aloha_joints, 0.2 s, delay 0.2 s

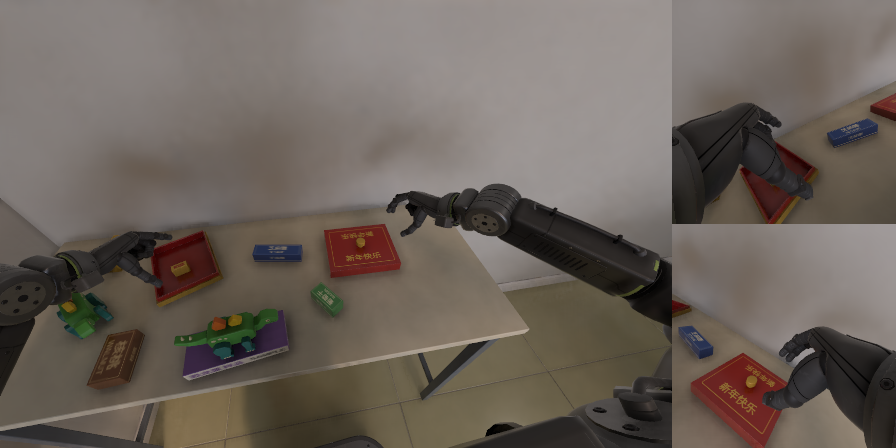R joints 27 74 -31 120 64 -37 41, 513 -251 188, 21 42 -88, 95 12 29, 53, tips 12 6 105, 20 72 106, 6 72 105, -8 34 55, -18 33 50. L joints 9 49 2 121 61 -61 24, 510 259 188, 22 -44 -87, -95 8 -29, 61, tips 13 10 103, 12 -89 104, 5 -37 62, -9 -34 55, -18 -34 49. Torso joints 762. Base. Camera 133 -18 586, 70 -15 -70, -21 -98 0
[0.160, 0.853, 0.041, 2.107, 1.073, -1.063, 0.428, 0.75, 0.013, 0.010, 0.103, 0.012, -0.089, 0.104, 0.005, -0.037, 0.062, -0.009, -0.034, 0.055, -0.018, -0.034, 0.049, 0.464, 1.298, -0.535, 2.102, 1.119, -0.652, 0.712, 0.66, 0.012, 0.006, 0.105, 0.020, 0.072, 0.106, 0.006, 0.072, 0.105, -0.008, 0.034, 0.055, -0.018, 0.033, 0.050, 0.762, 0.000, 0.000, 0.000]

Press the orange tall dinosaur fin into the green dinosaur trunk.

[0.193, 0.854, 0.003, 2.121, 1.050, -1.081, 0.430, 0.76, 0.012, 0.011, 0.103, 0.012, -0.089, 0.104, 0.005, -0.037, 0.062, -0.009, -0.034, 0.055, -0.018, -0.034, 0.049, 0.464, 1.298, -0.535, 2.102, 1.120, -0.651, 0.711, 0.65, 0.012, 0.006, 0.105, 0.020, 0.072, 0.106, 0.006, 0.072, 0.105, -0.009, 0.034, 0.055, -0.018, 0.033, 0.049, 0.762, 0.000, 0.000, 0.000]
